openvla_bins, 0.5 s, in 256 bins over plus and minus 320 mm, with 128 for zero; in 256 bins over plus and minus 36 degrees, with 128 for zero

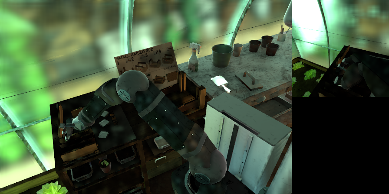R -392 196 1057, -43 83 36, -39 -53 76, 14, tips 15 33 123, 24 62 125, 6 63 125. Base. Camera 908, -10 -78 -62

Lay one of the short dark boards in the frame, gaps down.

133 137 138 129 130 130 42 128 128 128 128 128 129 128 128 128 128 128 128
